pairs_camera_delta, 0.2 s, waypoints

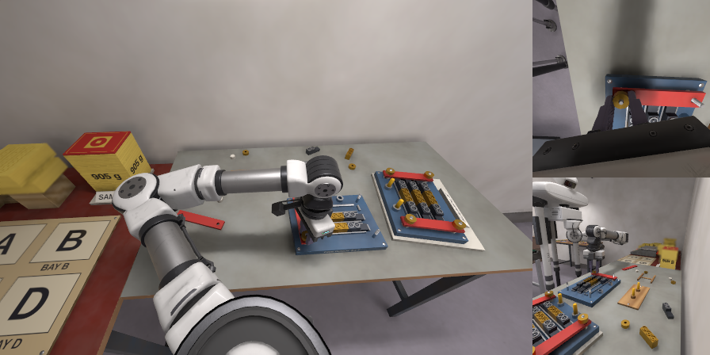R 110 156 547, 1 71 71, -33 -67 67, 25. Base. Camera 554, 0 -70 -71

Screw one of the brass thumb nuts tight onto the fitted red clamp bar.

position x=-1 y=-2 z=+0 rotation rx=+0.5 ry=+2.1 rz=+2.8 grip=+15 | base forward=+0 left=+0 turn_left=+0.0
